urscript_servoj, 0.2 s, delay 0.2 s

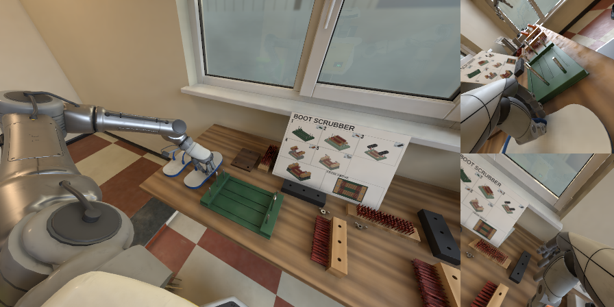R joints 16 109 -5 131 84 -59 50, 521 -427 299, 0 0 -100, 100 0 0, 104, tips 9 -10 133, 25 112 135, 7 113 135, -11 113 131. L joints 49 93 -68 114 126 -38 -72, 514 395 42, 15 -3 -99, -19 98 -6, 7, tips 16 -37 134, 26 -61 135, 7 -60 135, -11 -46 60. Torso joints 571. Base. Head 30 40. Camera 127 43 579, 66 38 -65, 50 -87 0
servoj([0.2718, 1.9059, -0.0877, 2.2886, 1.4599, -1.0285, 0.8792]) # right
rq_move(0) # right
set_thumb([0.009, -0.010, 0.133]) # right
set_index([0.025, 0.112, 0.135]) # right
set_middle([0.007, 0.113, 0.135]) # right
set_ring([-0.011, 0.113, 0.131]) # right
servoj([0.8628, 1.6151, -1.1927, 1.9902, 2.1995, -0.6646, -1.2497]) # left
rq_move(238) # left
set_thumb([0.016, -0.037, 0.134]) # left
set_index([0.026, -0.061, 0.135]) # left
set_middle([0.007, -0.060, 0.135]) # left
set_ring([-0.011, -0.046, 0.060]) # left
set_torso([0.571])
set_base([0.000, 0.000, 0.0000])
set_head([0.5243, 0.6987])

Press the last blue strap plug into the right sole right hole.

servoj([0.2740, 1.9021, -0.0880, 2.2889, 1.4582, -1.0325, 0.8792]) # right
servoj([0.9137, 1.6919, -1.1191, 2.0136, 2.2638, -0.7702, -1.2222]) # left
rq_move(167) # left
set_thumb([0.014, -0.023, 0.134]) # left
set_index([0.026, -0.076, 0.135]) # left
set_middle([0.007, -0.080, 0.134]) # left
set_ring([-0.011, -0.045, 0.068]) # left
set_base([0.000, 0.000, -0.0001])
set_head([0.5213, 0.6984])
